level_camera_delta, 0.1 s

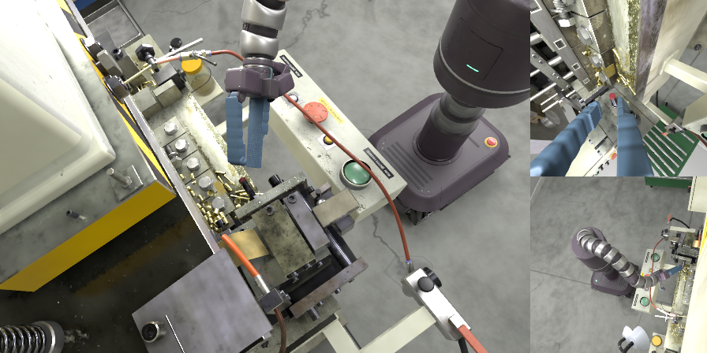R -142 685 302, -14 43 -89, 49 81 32, 36. Camera 1656, -15 92 36, 99 16 0

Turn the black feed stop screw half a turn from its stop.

R495511479491500513494
